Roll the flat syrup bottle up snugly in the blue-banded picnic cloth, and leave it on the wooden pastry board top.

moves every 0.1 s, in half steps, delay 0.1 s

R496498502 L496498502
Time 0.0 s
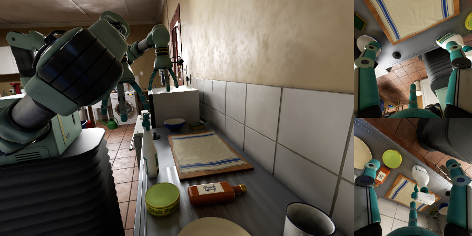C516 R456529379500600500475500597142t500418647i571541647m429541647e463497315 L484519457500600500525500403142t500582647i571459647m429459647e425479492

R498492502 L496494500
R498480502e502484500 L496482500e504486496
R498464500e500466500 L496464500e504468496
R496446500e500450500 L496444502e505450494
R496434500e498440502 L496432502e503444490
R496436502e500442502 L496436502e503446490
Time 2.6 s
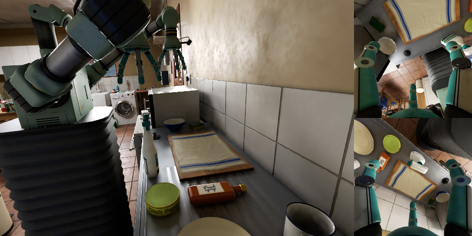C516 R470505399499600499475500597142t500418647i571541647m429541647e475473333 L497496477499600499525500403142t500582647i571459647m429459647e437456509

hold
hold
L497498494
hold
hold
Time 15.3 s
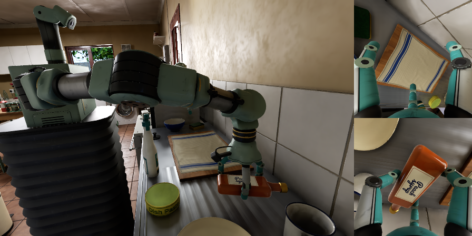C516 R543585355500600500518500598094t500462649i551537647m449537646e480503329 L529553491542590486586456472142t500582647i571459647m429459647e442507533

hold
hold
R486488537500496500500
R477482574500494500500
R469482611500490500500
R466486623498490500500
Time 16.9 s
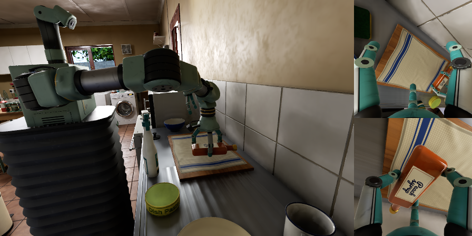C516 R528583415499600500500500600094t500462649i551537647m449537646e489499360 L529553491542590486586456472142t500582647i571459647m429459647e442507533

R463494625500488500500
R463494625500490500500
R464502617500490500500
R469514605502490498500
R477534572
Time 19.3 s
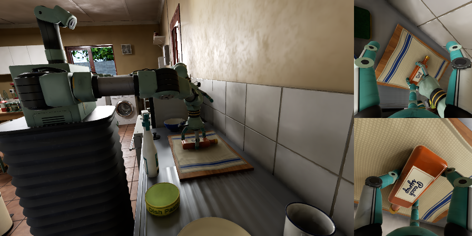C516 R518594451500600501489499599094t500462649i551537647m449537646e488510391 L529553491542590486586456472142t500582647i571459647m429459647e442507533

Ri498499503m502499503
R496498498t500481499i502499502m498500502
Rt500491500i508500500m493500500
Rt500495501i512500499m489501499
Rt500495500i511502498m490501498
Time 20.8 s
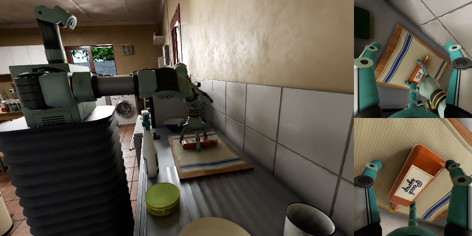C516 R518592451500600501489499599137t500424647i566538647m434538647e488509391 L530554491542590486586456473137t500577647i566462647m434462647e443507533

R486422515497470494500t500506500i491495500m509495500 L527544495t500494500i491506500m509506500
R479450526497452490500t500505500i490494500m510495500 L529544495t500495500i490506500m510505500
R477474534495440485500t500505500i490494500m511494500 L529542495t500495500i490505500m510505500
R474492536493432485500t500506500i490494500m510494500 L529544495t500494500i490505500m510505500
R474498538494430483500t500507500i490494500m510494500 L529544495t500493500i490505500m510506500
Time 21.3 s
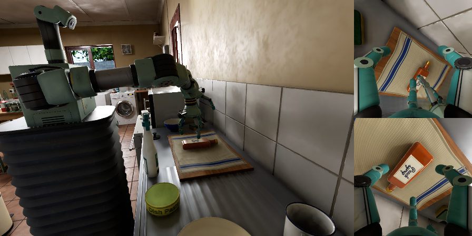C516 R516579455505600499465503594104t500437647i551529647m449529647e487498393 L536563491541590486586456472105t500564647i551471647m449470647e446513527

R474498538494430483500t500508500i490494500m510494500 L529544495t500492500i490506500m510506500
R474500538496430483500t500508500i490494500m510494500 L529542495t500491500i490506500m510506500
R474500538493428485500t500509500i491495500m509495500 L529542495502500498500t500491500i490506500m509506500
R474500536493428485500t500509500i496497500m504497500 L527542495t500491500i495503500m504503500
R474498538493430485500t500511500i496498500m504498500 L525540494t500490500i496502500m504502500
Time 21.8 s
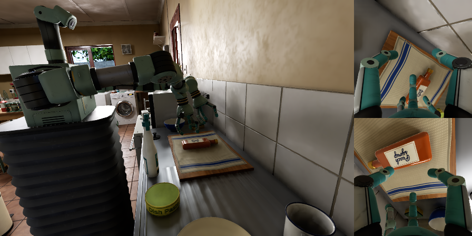C516 R511579464518598501423514563075t500448647i537521647m464521647e485496399 L543573490541590486586456472075t500552647i537479647m463479647e451518520

R474498536496430483500t500504500i499499500m501499500 L520540496t500489500
R474500538496430483500t500507499i488493497m512494497 L515538495t500494498i490506497m511506497
R474500536496430483500t500503500i499499500m501500500e492496521 L510536497t500497500i499501500m501501500
R474500536496430483500t500508499i492496498m508496498e490492523 L504534496t500498500
R474498536495430485500t500503500i504503501m495502501e492496517 L500532498
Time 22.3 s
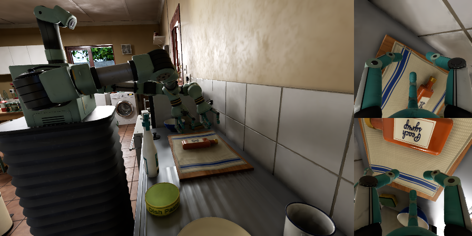C516 R506580473527596508404526514054t500460646i528516646m472517645e483494404 L548583490542590487585456472054t500540646i529483646m471483646e454523512

R474500536493430485500t500501500m496502501 L498530498
R476500536496430483500i505503501 L496528498i501499500m499499500
R476504536496428483500 L496522498
R477512534495430485500 L496514498
R479532530495442487500 L496508498
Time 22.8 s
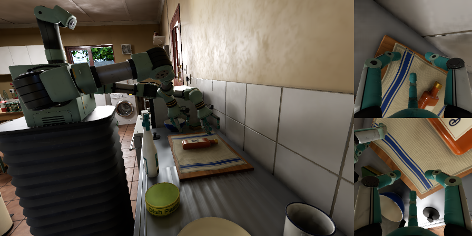C516 R502580482531593520415536463059t500462646i532519646m468519647e481492407 L549590490542590487585456472059t500538647i532481647m467481647e454527509

R484550522497456490500 L494508495
R489558511499474494500 L494508497
R494552503 L496506498
R496540498 L496506498
R498528496 L496504498
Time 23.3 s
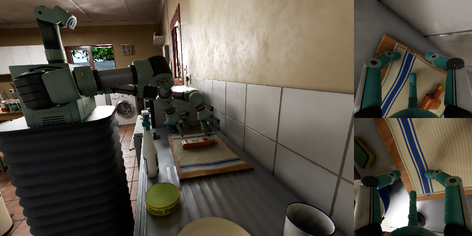C516 R499590487530592527433540438059t500462646i532519646m467519647e481500410 L549593490542590487585456472060t500538647i533481647m467481647e454529508

R498516496 L494504497
hold
hold
R500504498
hold
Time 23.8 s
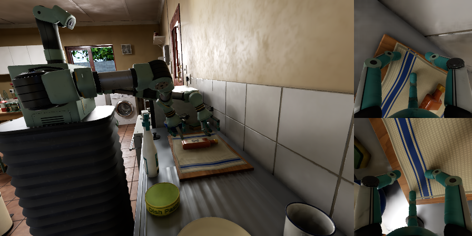C516 R498593487530591527433540438059t500462646i533518646m467517646e481503410 L549593490542590487585456472059t500538647i533482647m468482646e454529508

Rt500504500i497499500m504500500 Lt500496500i496501500m504501500
R500504496i496498500m504499500 L494502495t500495500i495502500
R501504492t500504500m504499500 L492502495t500495500m504502500
R501504490t500504500i496499500m504499500 L491502493t500495500i495502500m504502500
R501504488t500504501i496499501m504499501 L491502493t500495500i495502500m504502500
Rt500504501i497499501m504499501 L491502493t500495500m504501500
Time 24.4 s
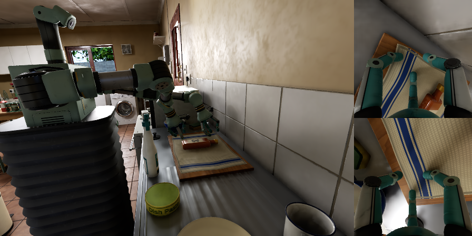C516 R499594486530592527433540438050t500467646i529516646m471515646e481503410 L548593489542590487585456472048t500532647i528485646m471485646e454529508

R501504488t500505500i497499501m504500501 L491502493t500495500i496501500m504501500
R501504488t500506499i496499500m505499500 L491502493t500495500i496501500
R501504488t500506499i496499500m505499500 L491502493t500495500i496501501m503501501
R501504490t500505500i497499501m505499500 L491502493t500495500i496501501m503501501
R501502490t500504501i497499501m504500501 L489502493t500495500i496501501m503501501
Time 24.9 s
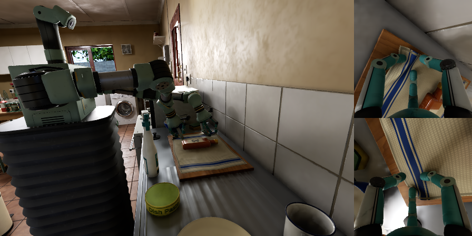C516 R499594484530592527433540438035t500475646i523512646m477511646e482503408 L547594488542590487585456472034t500524647i522488646m477488646e453530510

R501502488t500504501i497499501m504500501 L489502493t500495500i495502500m504501500
R501504488t500505500i497499501m504499501 L489502493t500495500i495502500m504501500
R501504488t500506499i496499500m505499500 L491502491t500495500i495501500m504501500
R499504488t500506499i496499500m505499500 L491500493t500495500i496501500m503501501
R499502488t500505500i497499501m505499500 L491500491t500495500i496501500m503501501
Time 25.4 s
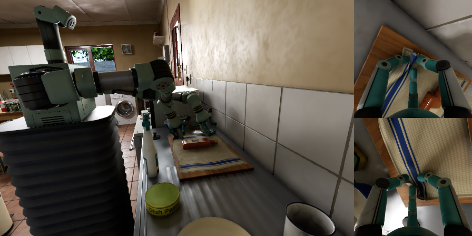C516 R500594483530591527433540438021t500482647i517509646m483508646e482503407 L546594487542590487585456472019t500516647i515492646m482491646e453530511

R499502488t500504500i497499501m504499500 L491500493t500495500i496501500m503501501
R501500488t500504500i497499501m504500501 L491500491t500495500i496501500m504501500
R501500488t500505500i497499501m504499501 L491498493t500495500i496501501m504501501
Rt500505500i497499501m504499501 L491498491t500495500i496502501m504501501
R501500488t500505500i496499500m505499500 L491498493t500494499i496502500m504502500
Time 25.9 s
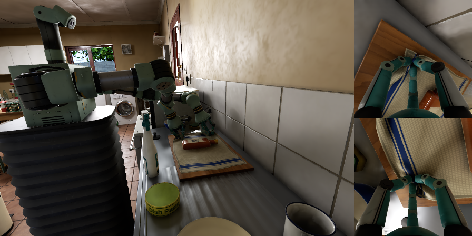C516 R500595481530591527433540438007t500489646i512506646m489505646e483502406 L544594486542590487585456472007t500509647i510495646m488494646e452531512

R501500488t500505500i496498500m505499500 L491500493t500493499i494502499m505502500
R501500488t500505500i496498500m505498500 L491500493t500496499i497500499m505503500
Rt500506500i496498501m506498500 Lt500497498m505503500
Rt500506499i495498500m507498499 Lm506503499
Rm503500498 Lm507504499
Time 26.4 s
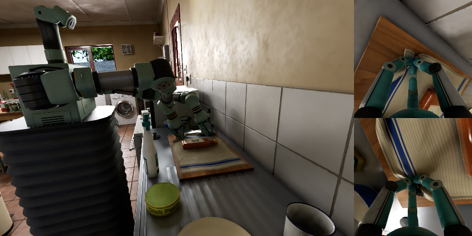C516 R500594480530591528433541438000t500494648i508504647m492502648e483502404 L543594485542590487585456472002t500508649i510495648m493496648e451531513

R499500494t500510495i491495495m512496494 L496498496t500494497i494502497m505503497
R495490489t500515492i484492490m518492489 L499488494t500489495i488505494m511506493
R489478485t500518489i480489486m523489485 L499476490t500484492i481509489m516508488
R486466482e501468490 L501464486t500484491i480510488m518510487
R484460482t500517490 L500458484m518510487
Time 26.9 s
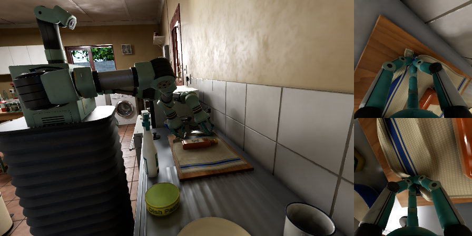C516 R500593479530592527433540438000t500496648i507504648m492503648e484501403 L543593484542590487585456472000t500507648i510495648m495498648e452530513

R482460482 L500456484
R484462482 L500460484
R489472487 L501472488
R493486493
L498494498
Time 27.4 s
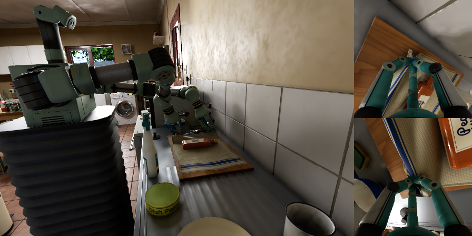C516 R498586475530591527433541438000t500496648i507504648m492503648e484493400 L544586481542590487585456472000t500507647i510495647m495497648e453525513

L498496500
hold
hold
R499476474500506500500 L501476474498496500500
R501454446500514502500 L505456448494492501500
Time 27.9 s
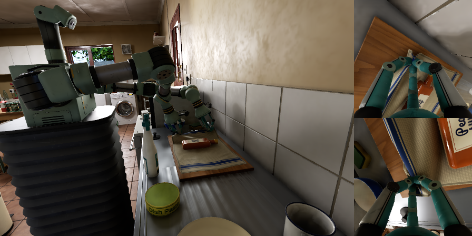C516 R497585475530591527433540438000t500496648i507504648m492503648e484493400 L544585481542590487586456472000t500507647i510495647m495497648e453525513

R506442424500524504500 L508444424492486501500
R504446416497532506500 L508446416490482503500e526480444
R505458414497540506500 L509456412487476505500e527492432
R506470416497544506500 L509468410485472505500e525494428
R506492420495546506500 L509492414483470506500e522504424
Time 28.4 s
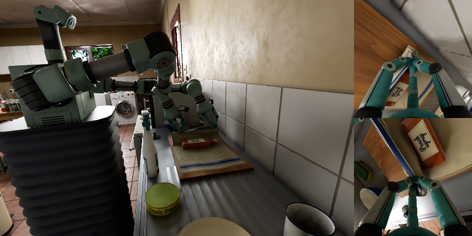C516 R499575459532592520420538454000t500496648i507503648m492503648e485484389 L546576465541590485589457486000t500507647i510495647m495497648e457521506

R506514424495544506500 L508514420483472504500
R505530430495542506500 L507532430485474505500
R504540438497538506500 L506538440488478503500
R503544450498534504500 L503540452490480503500
R500544462498526504500e509532495 L500540464492484503500
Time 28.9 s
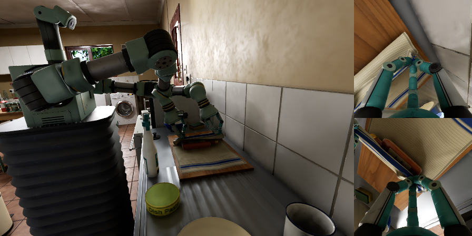C516 R501580444533594508408534480000t500496648i507503648m492503648e486484382 L548580449541590483591460509000t500507647i510495647m495497648e460523492

R498530478498516502500 L498528480
L497514492498496500500
hold
hold
hold
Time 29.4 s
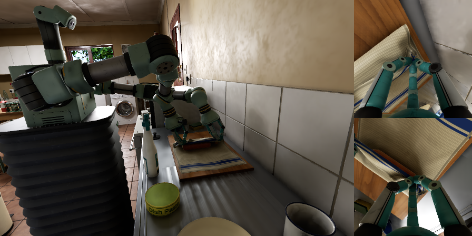C516 R501585440533594504406533489000t500496648i507503648m492503648e487488381 L548585445540590483591462515000t500507647i510495647m495497648e460527486

Ri481490487m522489486 L496494502m517510487
R498496500t500505495i491496493m511495492 Lt500496496i490505493m507504493
R496494500t500483499i510507498m491507498 L496492502t500514499i509494498m488493498
R496492500t500471499i523514499m479514498 L496492500t500526500i521487499m478486499
R496488500t500470500i526516500m475516499 L496488500t500530500i525485500m473484500
R498484500t500479500i519511501 L494484499t500520500i518490501m480488501
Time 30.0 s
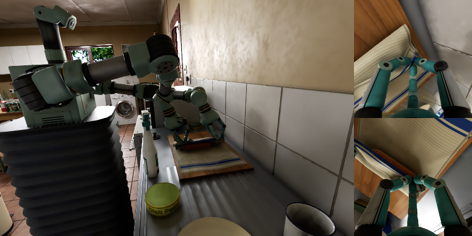C516 R501585440532595503406533488017t500482647i514508646m486507646e487487381 L549585446541590483591462515018t500518647i516491645m487493645e461527487

R498478500t500491499m490506500 L494478499i508495501
R498472500t500497500 L494472499t500502500i502499500
R498462500 L496462500
R498454500 L496452500
R498448500 L496446502
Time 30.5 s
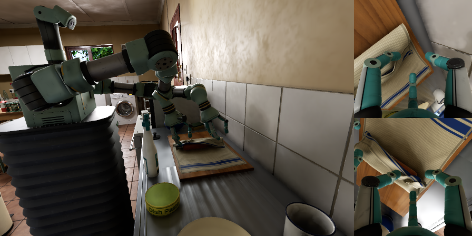C516 R501580440532595504406533488059t500462647i533519647m467519646e487484380 L548580445541590483591462515060t500538647i533481646m467481646e461524487

R499450494 L490446501500502500500
R513462455500494498500 L462460500504512500500
R527478412500488498500e497480405 L432476499510526499500
R538488379502484496500e495492371 L408490497514534499500
R545494372502482496500e492516355 L400494492514538499500
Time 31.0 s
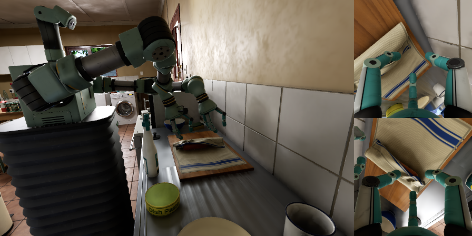C516 R504571433533594505407533486060t500462647i533519647m467519646e485478371 L544571446540590483592461508060t500538647i533481646m467481646e460519494

R556500381503480494500e490542356 L401498480514538499500
R571508396501478494500e487552370 L407504465514536501500
R586514422501476492500 L423510442512532501500
R596522445501476492500 L439518426510526501500
R602524466503478492500 L450522415508522501500
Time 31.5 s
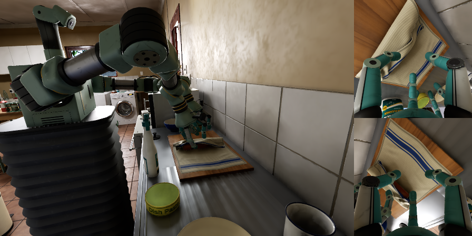C516 R517572409535593512411537472060t500462647i533519647m467519646e483484342 L524572440536592482590461480060t500538647i533481646m467481646e458518505

R603528478503480494500 L455524411508520501500
R598528490503480494500 L457522409506518501500
R589532499501482494500 L457522409506518499500
R578532508501486494500 L459522409506518499500
R567534517501490494500 L461526412506518499500
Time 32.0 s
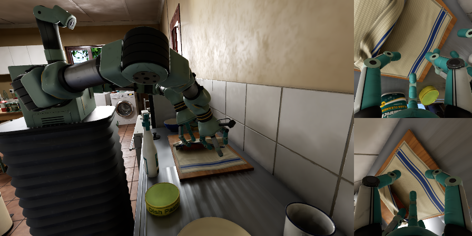C516 R539579404536591519418541459060t500462647i533519647m467519646e484493340 L514577420533593482586463464060t500538647i533481646m467481646e461519493

R558534522502492496500 L470534421506514501500e503528426
R552536525500492496500 L478544434504510500500
R550536527500492496500 L489552447
R545534529 L498554460
R530530521500496498500 L499546474
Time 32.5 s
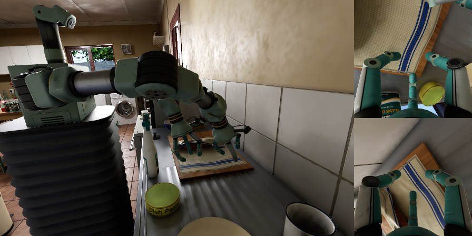C516 R553587408537590522422543454060t500462647i533519647m467519646e488503349 L509586404531593483582465454060t500538647i533481646m467481646e462525478

R515524512 L499534490
R502520502 L496524498
R496514502 L496516502
R494508501 L496510502
R496504502
